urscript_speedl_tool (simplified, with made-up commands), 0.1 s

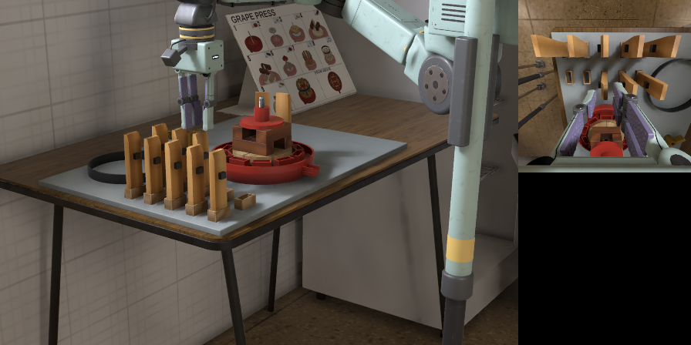R -115 391 1562, 0 100 0, -80 0 60, 28. Camera 554, 0 30 95, 100 1 0

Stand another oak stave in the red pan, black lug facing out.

speedl(in_tool([-0.009, -0.004, 0.064, 0.00, 0.00, 0.00]), a=5)
rq_move(196)
